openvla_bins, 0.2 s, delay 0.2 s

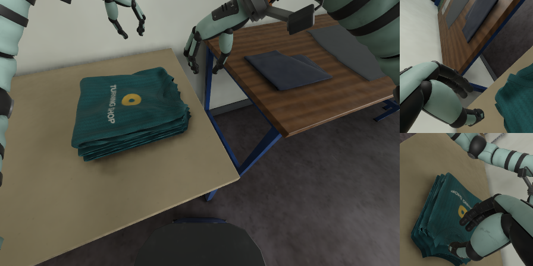R 13 -141 290, -12 46 88, -99 -4 -12, 29, tips 13 19 104, 18 60 105, 3 60 105. L -191 -285 376, -8 35 93, -86 44 -24, 29, tips 12 -19 104, 18 -60 105, 3 -60 105. Base. Head 0 40. Camera 404, 0 -53 -85

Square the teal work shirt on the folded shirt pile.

135 127 126 128 135 139 91 128 128 128 128 128 128 128 128 128 114 134 121 129 126 122 91 128 128 128 128 128 128 128 128 128 128 128 128 128 128
